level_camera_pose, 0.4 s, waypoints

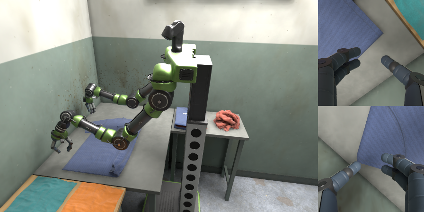R -573 810 1463, 0 100 0, 72 0 -69, 35, tips 0 -26 145, 12 26 146, -12 25 146. L -585 810 959, 0 100 0, -87 0 -50, 35, tips 0 26 145, 12 -26 146, -12 -26 146. Base. Camera 1760, 1 46 89, 100 -2 0
R357702616500600500572500431035t500500500i500500500m500500500 L354703490500600500413500450035t500500500i500500500m500500500 B500500500

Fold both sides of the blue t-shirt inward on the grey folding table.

R352726615500600500575500434036t500499501i500500501m500501501 L359726488500600500402500480036t500501500i500500501m500500501
